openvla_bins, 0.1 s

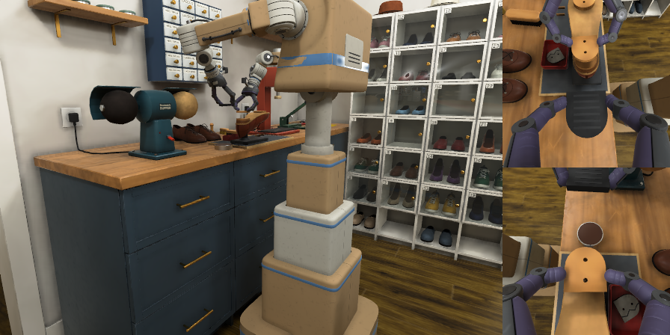R -43 -273 1523, -34 90 -27, -81 -13 57, 46, tips 0 -33 132, 0 30 131. L -110 -289 1422, 33 70 63, 81 12 -57, 47, tips 0 32 145, 0 -31 146. Base. Camera 1135, 0 -98 -22

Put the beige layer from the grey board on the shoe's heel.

128 128 128 128 128 128 64 128 128 128 128 128 128 128 128 128 128 128 128 65 128 128 128 128 128 128 128 128 128
